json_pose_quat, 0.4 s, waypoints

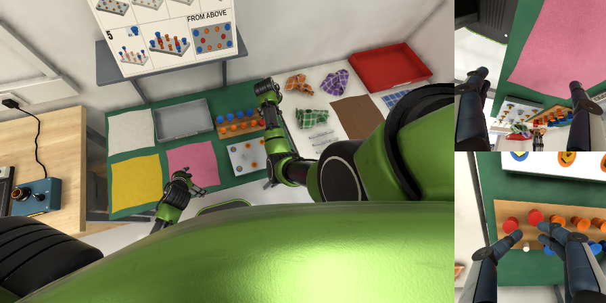R 552 -354 893, -2 6 -100, -18 98 6, 23, tips 0 -21 146, 12 19 147, -12 20 147. L 301 82 882, 12 -32 -94, 94 35 0, 126, tips 0 75 145, 12 -74 147, -12 -74 147. Base. Head -15 69. Camera 87 -15 1730, 35 -9 -93, -26 -97 0
{"right": {"position": [0.552, -0.354, 0.893], "rotation": [0.005, 0.093, -0.995, -0.029], "gripper": 0.023, "thumb": [0.000, -0.021, 0.146], "index": [0.012, 0.019, 0.147], "middle": [-0.012, 0.020, 0.147]}, "left": {"position": [0.301, 0.082, 0.882], "rotation": [0.144, 0.563, 0.808, -0.099], "gripper": 0.126, "thumb": [0.000, 0.075, 0.145], "index": [0.012, -0.074, 0.147], "middle": [-0.012, -0.074, 0.147]}, "base": [0.000, 0.000, 0.000], "head": [-0.260, 1.199]}

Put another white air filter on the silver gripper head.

{"right": {"position": [0.601, -0.356, 0.886], "rotation": [0.003, 0.093, -0.995, -0.029], "thumb": [0.000, -0.022, 0.146]}, "base": [0.000, 0.000, -0.001]}
